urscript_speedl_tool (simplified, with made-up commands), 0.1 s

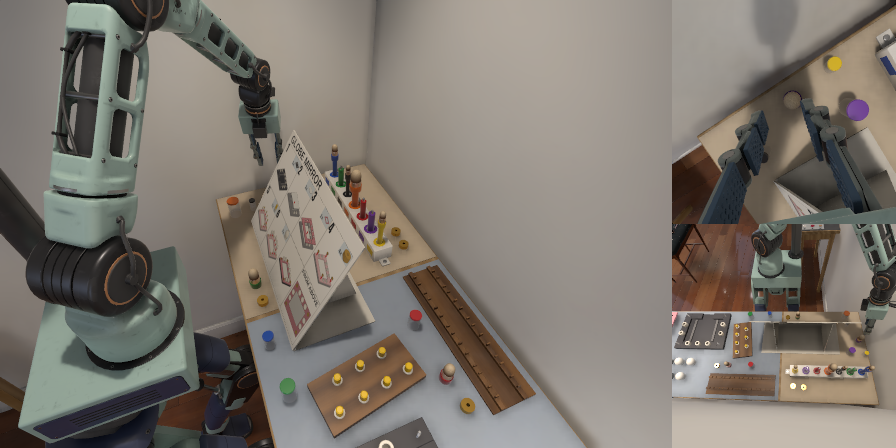R -194 577 862, -2 97 26, 100 0 6, 41. Base. Camera 714, 0 70 71, 100 0 0

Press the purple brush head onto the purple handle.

speedl(in_tool([0.022, 0.024, 0.083, 0.00, 0.00, 0.00]), a=5)
rq_move(180)
set_base([0.000, 0.000, 0.00])
